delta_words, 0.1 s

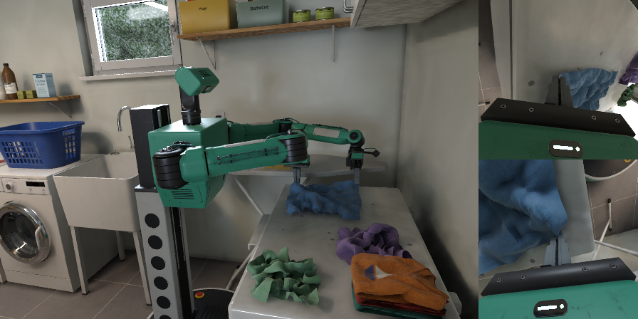R 237 508 1438, 0 100 1, -91 0 41, 2. L 496 514 1388, -14 83 -54, -19 -56 -81, 2. Base. Camera 551, -2 26 97, 100 6 0

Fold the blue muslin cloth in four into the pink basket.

R right 2 down 9 away 11 tipaway 0 open 1 L right 2 down 9 away 10 tipnear 1 open 3 B500500500
